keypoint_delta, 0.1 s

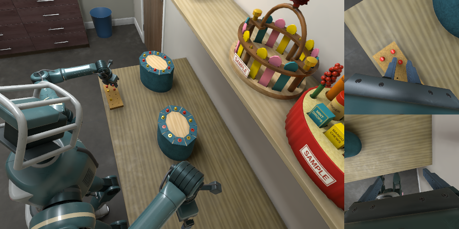R 66 667 182, 0 100 0, 33 0 -94, 110. L -300 1015 1010, 14 94 31, 91 1 -42, 26. Base. Camera 1080, 6 79 61, 100 -7 0

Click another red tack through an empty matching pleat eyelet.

L500513499 B500500500
